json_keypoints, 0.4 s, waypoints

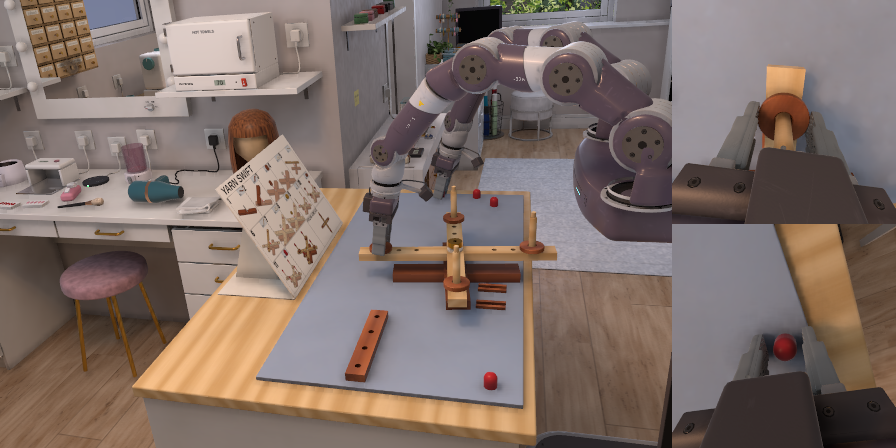R 486 -483 25, 25 -5 -97, -18 -98 1, 37. L 558 30 95, 13 0 -99, 0 -100 0, 50. Base. Camera 269 1273 703, 28 -88 -40, -96 -27 -8
{"right": {"points": [456.8, -476.7, 141.4, 491.3, -454.5, 25.0, 481.3, -511.0, 25.4]}, "left": {"points": [542.5, 29.7, 213.5, 558.5, -4.9, 94.5, 558.4, 64.9, 94.7]}, "base": [0.0, 0.0, 0.000]}

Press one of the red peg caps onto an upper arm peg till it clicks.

{"right": {"points": [456.5, -475.7, 141.8, 487.9, -471.8, 25.5, 484.3, -491.9, 25.7]}, "left": {"points": [542.0, 29.6, 214.1, 558.0, -11.5, 95.0, 557.9, 71.4, 95.2]}, "base": [0.1, 0.1, 0.001]}
